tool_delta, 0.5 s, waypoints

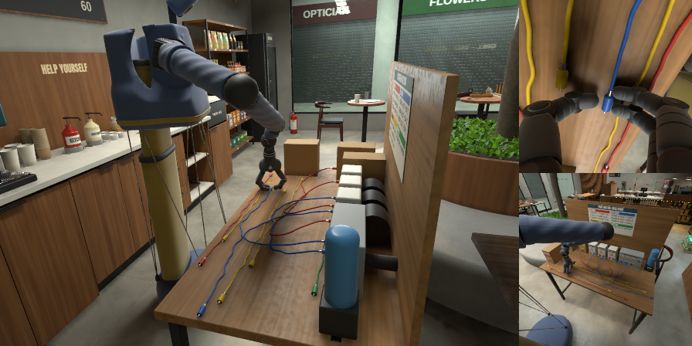R 29 627 1504, 2 100 7, -100 1 7, 19, tips 0 -22 159, 15 20 160, -15 20 160. Base. Camera 637, -2 34 94, 100 5 0

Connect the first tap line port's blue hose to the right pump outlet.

R503486501502499512501t500500500i500500500m500500500 B500500500
